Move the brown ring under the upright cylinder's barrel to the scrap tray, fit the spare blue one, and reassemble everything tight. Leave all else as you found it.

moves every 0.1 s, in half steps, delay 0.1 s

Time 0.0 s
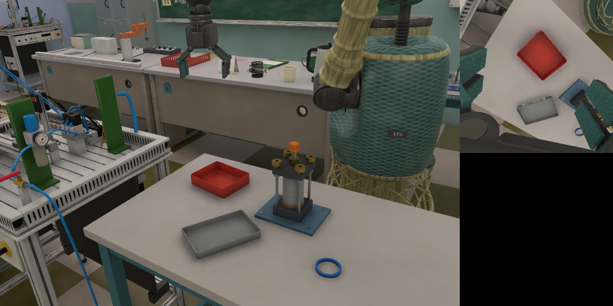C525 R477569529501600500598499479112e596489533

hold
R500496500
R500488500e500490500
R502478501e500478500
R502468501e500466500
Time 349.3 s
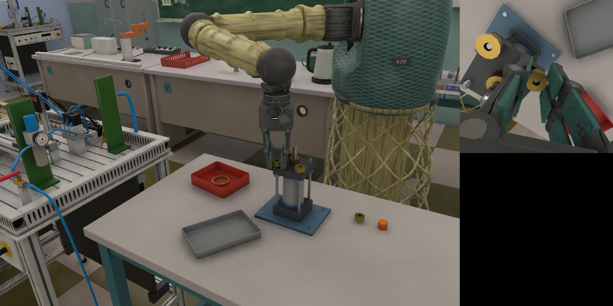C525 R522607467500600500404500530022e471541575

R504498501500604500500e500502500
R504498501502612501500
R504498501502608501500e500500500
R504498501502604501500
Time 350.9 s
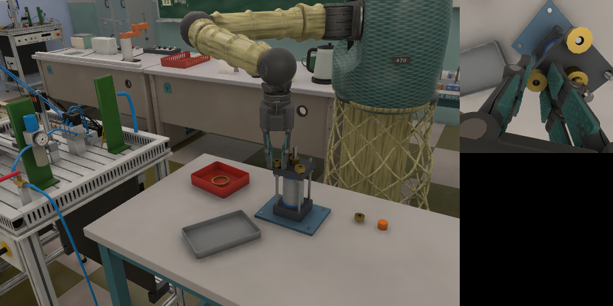C525 R522607467500600499594500466022e471540575

R503498499501602498500e500502500
R504498498501614498500
R503498499501614498500e500500500
R503498499501604498500e500502500
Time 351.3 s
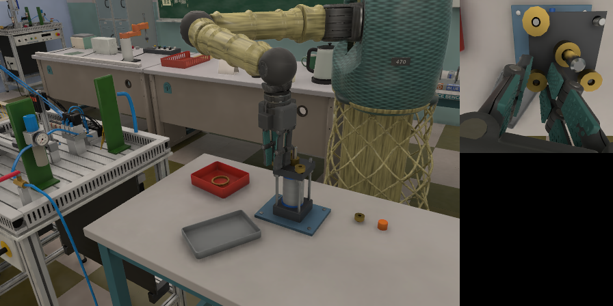C525 R522607467500600500545500410022e471540575

R503498499501604498500e500502500
R503498499500594500500
R503498499500580500500e499502502
R503498499500550500500
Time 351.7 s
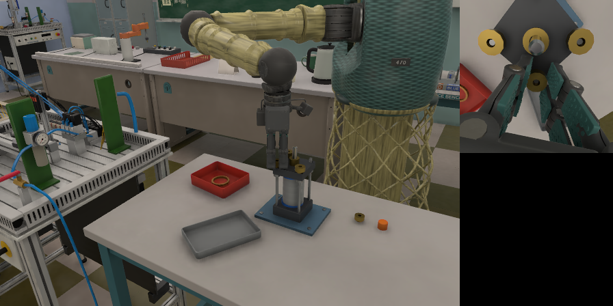C525 R522607467500600500480500402022e471540574

R503498499500522500500
hold
hold
R503498499500500500510
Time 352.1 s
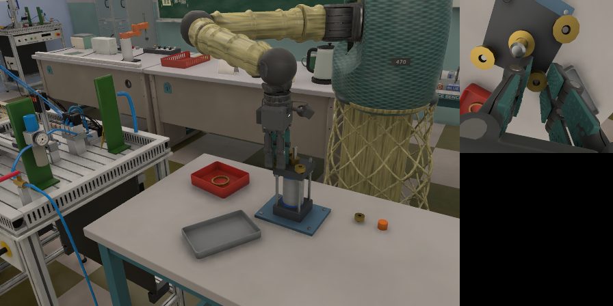C525 R522607467500600500459500409022e471540574

R503498499500500500509
hold
hold
R504494501500498500500
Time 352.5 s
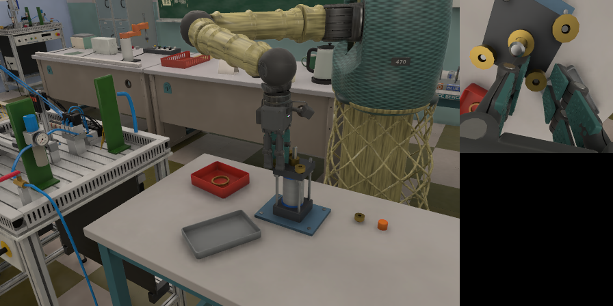C525 R522607467500600500458500409031e471540574

R504482501501492498500
R503472499501482498500
R498474499500460500500
R496484499500438500500e497498508
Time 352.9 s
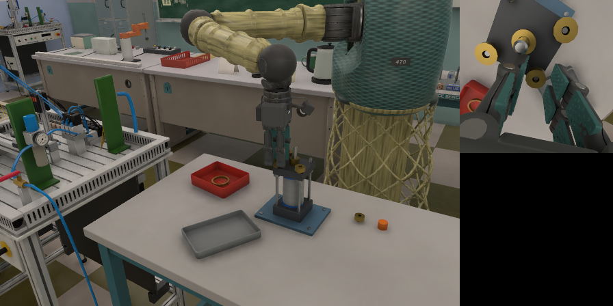C525 R522604467500600500468500405031e471538574

R493492500498418499500e497506508
R493498500500404500500e499504502
R497498501500400500500
R503498499500398500500e499500502
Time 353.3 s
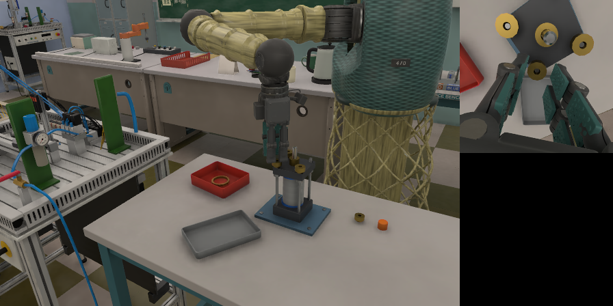C525 R521602467500600500531500405031e471539575

R503500499500396500500
R500500500500396500500e499506502
R500500500500396500500
R502500501500396500500e499504502
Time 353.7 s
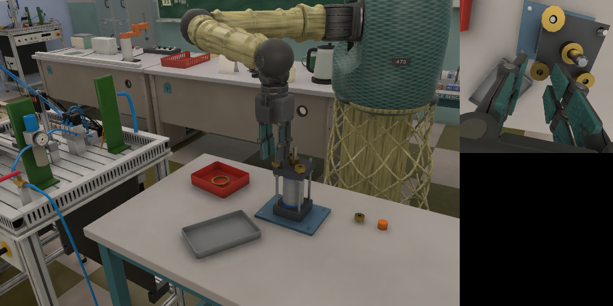C525 R521602467500600500584500446031e471539575

R503498499500396500500
R502500501500396500500e499506502
R502498501500396500500
R504500501500398500500
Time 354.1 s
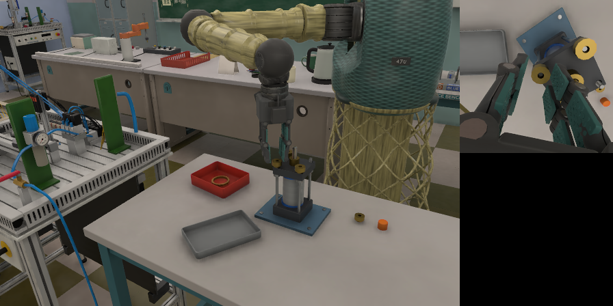C525 R521602467500600500598500521031e471540575

R507498500498398499500e500500500
R509502501498396499500
R508506503500396500500e500506500
R506514502500414500500e499510497
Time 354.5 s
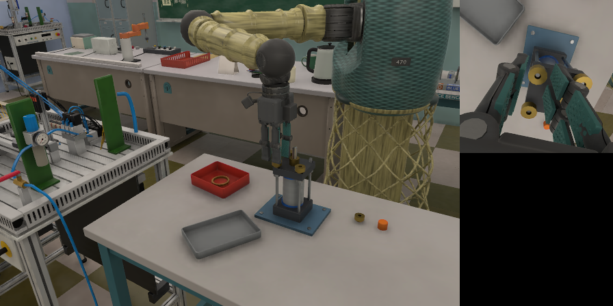C525 R522603467500600500555500584031e471540575

R504524501500442500500e501516496
R503522499500468500500e499504502
R502514501500488500479e500506500
hold
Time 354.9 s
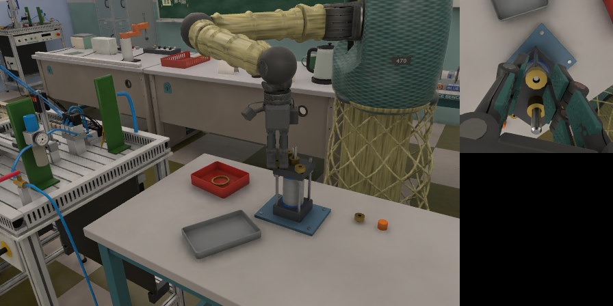C525 R523607467500600501510499599031e471542574

hold
hold
hold
hold
R502500501500530500500
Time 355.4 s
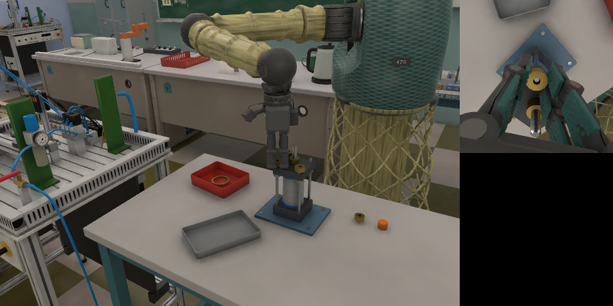C525 R522607467500600500509500600022e471542574

R502500501500560500500
R502500501500580500500e500500500
R502500501500594500500
R503500499500608500500e500502500
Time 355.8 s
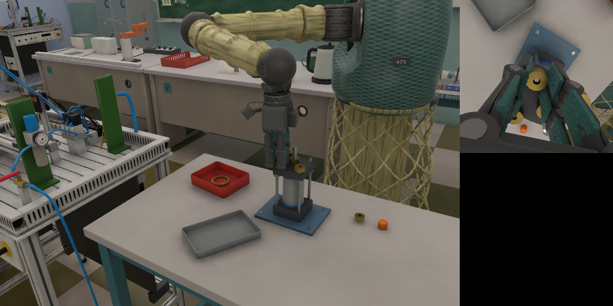C525 R522607467500600500543500590023e471542575

R506498499502616501500
R506498499502610501500e500500500
R506498499502604501500
R504498498502602501500e502504494
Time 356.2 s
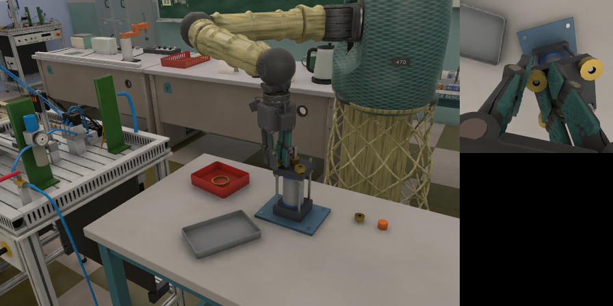C525 R522607467500600500595500532022e471542575

R504498498502602501500
R504498498500604500500
R504498498500602500500e501498498
R504498498500602500500
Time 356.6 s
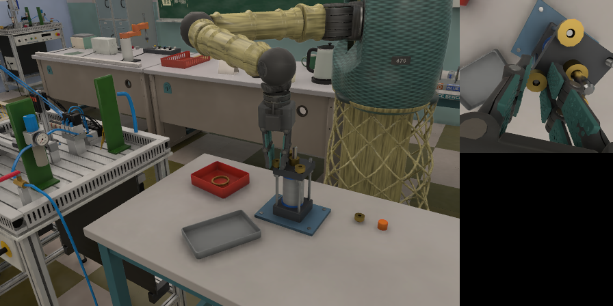C525 R522607467500600500591500458022e471541575

R504498498502616501500e500502500
R504498498500618500500
R503498499500610500500e499502502
R503498499500610500500
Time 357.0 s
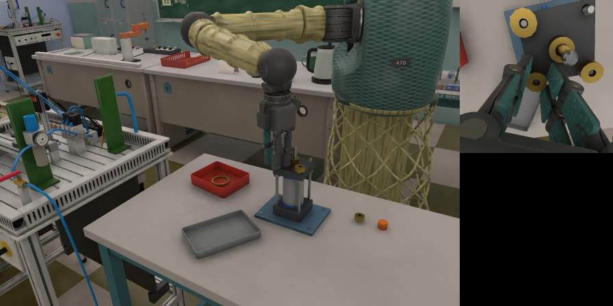C525 R522607467500600500530500405022e471541574

R503498499500602500500e499502502
R503498499500588500500
R504498501500562500500
hold
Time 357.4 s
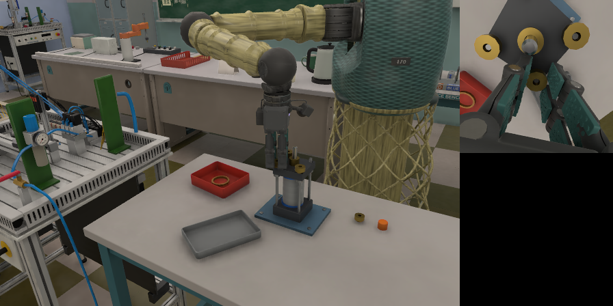C525 R522607467500600500468500405022e471541574

hold
R503498499501512498511
hold
hold
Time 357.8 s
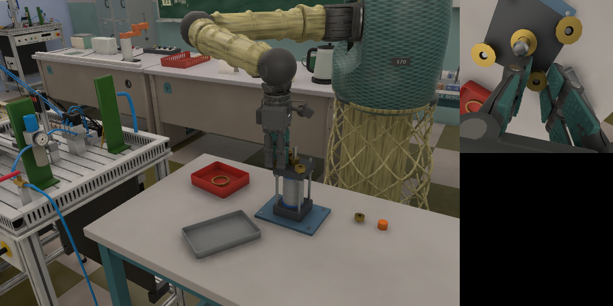C525 R522607467500600500461500408033e471541574

hold
hold
R503488499
R503472499
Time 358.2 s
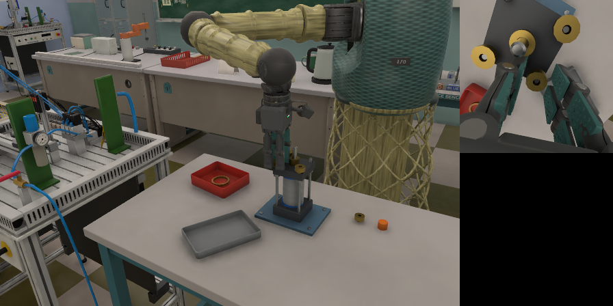C525 R522607467500600500459501409033e471541574

R506452499500490500500
R508436498500472500500e501488498
R516432498498444499500
R527438496498416499504
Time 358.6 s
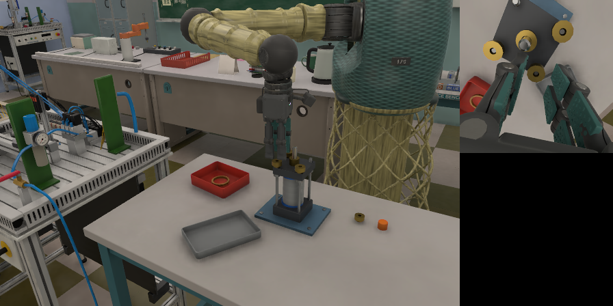C525 R523598467500600500468500405033e472538574

R543456492500400500500e511484476
R559478491500396500500e515494467
R567500489500396500500e517504459
R564514490500396500500e516506460
